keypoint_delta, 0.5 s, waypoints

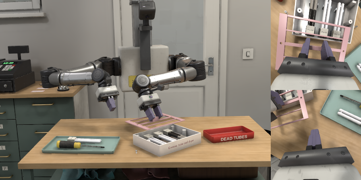R -121 371 1466, 33 77 -55, -86 0 -50, 0. L 78 404 1408, 35 79 -50, -82 0 -58, 35. Base. Camera 496, -1 19 98, 100 3 0

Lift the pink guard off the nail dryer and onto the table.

R500500500504500502497500497 L471549573529501522472501482
